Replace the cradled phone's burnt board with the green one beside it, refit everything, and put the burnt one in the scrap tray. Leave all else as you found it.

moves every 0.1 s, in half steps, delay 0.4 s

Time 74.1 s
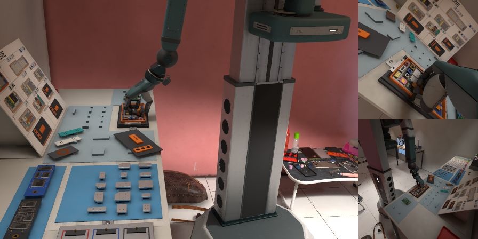C522 R467630572505600501400505492000t518536606i519555607m506544571e515491580

R500490500
R499484498
R493478495
R474476484500498500500
R455478474500496500500
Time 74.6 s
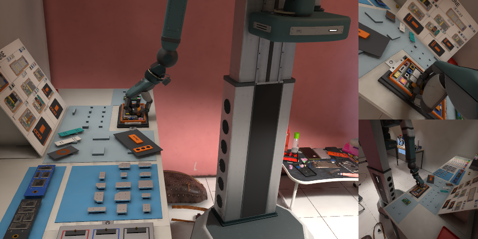C522 R467629573505600501400505492000t517536606i519555608m506544567e515490580

R439484466500494500500
R433492463
R432498461500496500500
R432500461500496500500
R432500461498496501500
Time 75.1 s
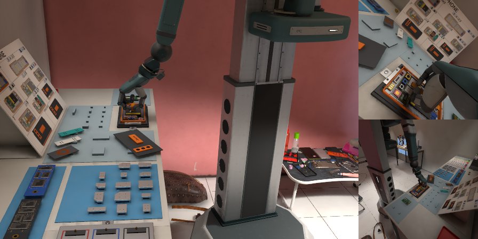C522 R459624568505600501401505489000t517536606i519555608m506544567e516488578

R432502461498496501500
R436512464
R442524467498496501500
R460536476
R477540487
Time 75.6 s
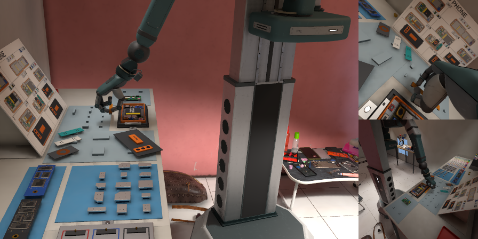C522 R441624558506600500401506485000t517536606i519555608m506544567e514497573

R491534496
R497522499
R500510500
hold
hold
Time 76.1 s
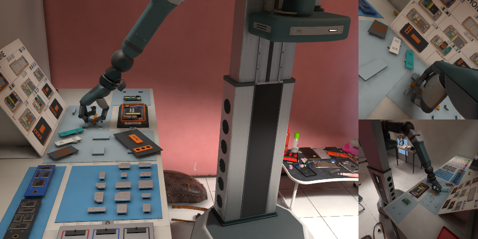C522 R431632552506600500401506484000t517536606i519555608m506544567e513510571

R500500500500500500500t500501500i500499500
Rt501500500i500499500
Rt500498500i500502500
Rt500495501i499505500
hold
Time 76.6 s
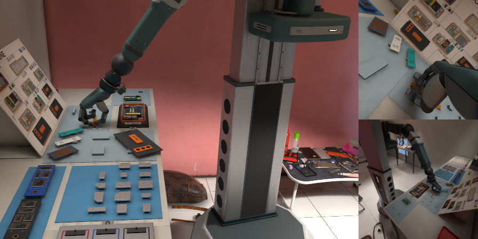C522 R431633553505600500401505484000t517535606i519555608m506544567e513513571

Rt500499500i499505500m500500502
Rm500500505
Rm500500506
R502492499m500500502
R502478499m500500502
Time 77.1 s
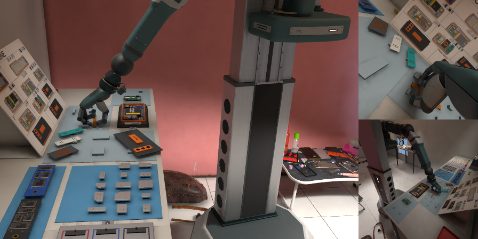C522 R431634553505600500401505484006t517531607i518560608m506544567e513513571

R514460497m500500502
R534446496500498500500
R561448491501496502500
R589464485501494502500
R607480480501492502500
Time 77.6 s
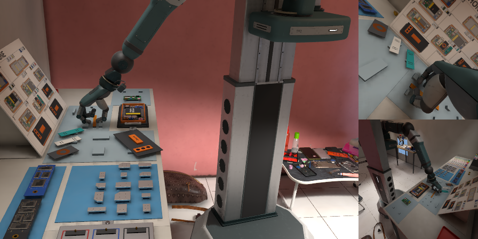C522 R432629552505600500401505484005t517532606i518562608m507543573e514508571

R613488479501490502500
R616490479501490502500
R615492478501490502500
R611492480501490502500
R607492480501488502500
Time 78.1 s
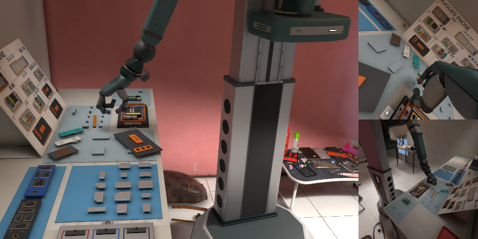C522 R455620549502600500403502478006t517532606i518562608m507543574e518488568

R588492483501490502500
R562496485500492500500
R536498490
R515500494
R504500498
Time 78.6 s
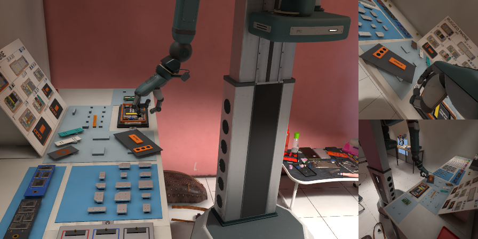C522 R482618544500600500405500468006t517532606i518562608m507543574e523478562

R500500500500500500500
R500500500
hold
B501500498
B505500494
B510500487
B516500480
B521499473
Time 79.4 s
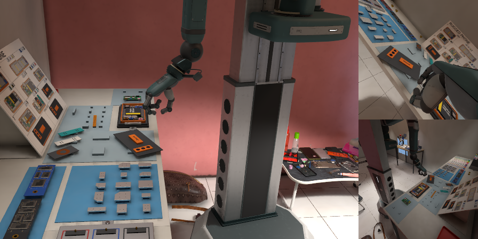C522 R487618543500600500406500466006t517532606i518562608m507543574e524478560

B526499466
B531499461
R500500500 B536499455
R500500500 B541498448
B545498442
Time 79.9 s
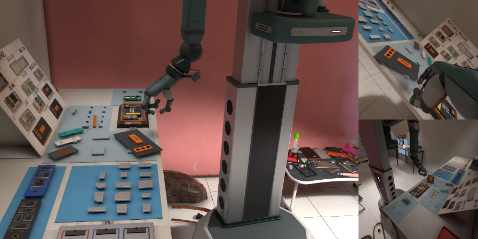C522 R485618544500600500404500473006t517532606i518562608m507543574e523478558

B549497437
B552497433
R498500501 B555496428
B558496425
B561495421
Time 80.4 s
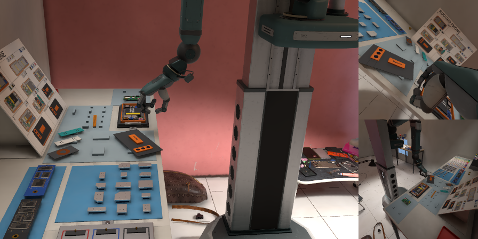C522 R482618544500600500400500491006t517532606i518562608m507543574e521478551

B563495420
B565495417
B566495417
B566494414
B566494413
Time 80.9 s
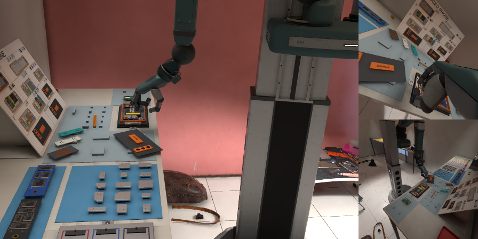C522 R476618547500600500402500519006t517532606i518562608m507543574e516478542

R501500502 B567494415
B567494417
B565494417
B563495419
B561495423
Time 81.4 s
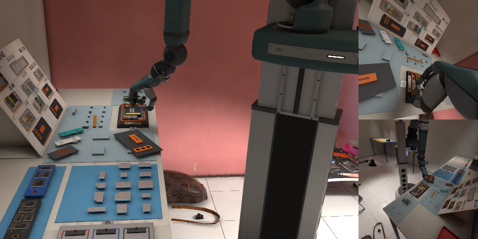C522 R472618552500600500413500549006t517532606i518562608m507543574e508478535

B559495424
B557495427
B554496433
B550496439
R500500500 B546497443
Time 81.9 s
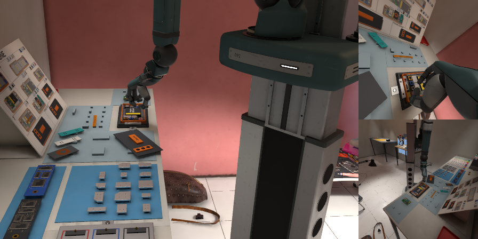C522 R468618557500600500432500573006t517532606i518562608m507543574e498478530

B542497449
B537497455
B533498461
B528498470
R500500500 B523499476
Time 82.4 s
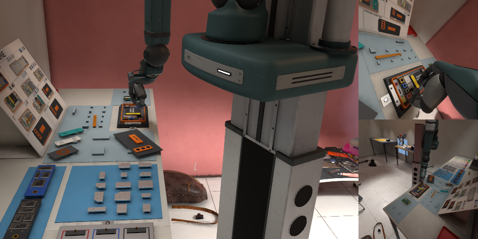C522 R467618562500600500452500588006t517532606i518562608m507543574e489478529

B517499482
R500500500 B512499488
R500500500 B507499493
hold
hold
